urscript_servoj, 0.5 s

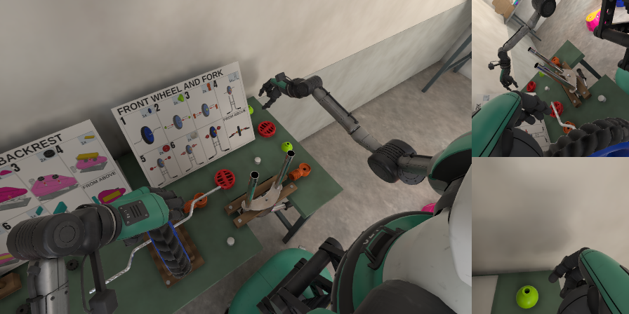R joints 29 23 -3 74 26 -51 38, 647 -327 86, 28 41 -87, 84 -54 2, 35, tips 15 12 125, 15 81 125, 6 44 74, -10 41 66, -21 39 59. L joints 29 65 -10 115 105 -90 -64, 399 256 290, 17 -1 -99, 12 99 1, 88, tips 15 5 124, 21 -98 125, 4 -99 125, -12 -99 122, -28 -99 105. Torso joints 283. Base. Camera 193 259 804, 38 -39 -84, -65 -75 5
servoj([0.4979, 0.3988, -0.0591, 1.2978, 0.4496, -0.8882, 0.6702]) # right
rq_move(161) # right
set_thumb([0.015, 0.012, 0.125]) # right
set_index([0.015, 0.081, 0.125]) # right
set_middle([0.006, 0.044, 0.074]) # right
set_ring([-0.010, 0.041, 0.066]) # right
set_little([-0.021, 0.039, 0.059]) # right
servoj([0.5115, 1.1338, -0.1679, 2.0065, 1.8318, -1.5673, -1.1222]) # left
rq_move(20) # left
set_thumb([0.015, 0.005, 0.124]) # left
set_index([0.021, -0.098, 0.125]) # left
set_middle([0.004, -0.099, 0.125]) # left
set_ring([-0.012, -0.099, 0.122]) # left
set_little([-0.028, -0.099, 0.105]) # left
set_torso([0.283])
set_base([0.000, 0.000, 0.0000])

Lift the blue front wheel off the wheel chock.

servoj([0.6021, 0.3315, -0.0868, 1.0818, 0.3200, -0.8020, 0.7361]) # right
set_thumb([0.015, 0.011, 0.124]) # right
set_index([0.015, 0.082, 0.125]) # right
set_middle([0.006, 0.044, 0.075]) # right
set_little([-0.021, 0.038, 0.060]) # right
servoj([0.5117, 1.1332, -0.1681, 2.0056, 1.8327, -1.5677, -1.1223]) # left
rq_move(21) # left
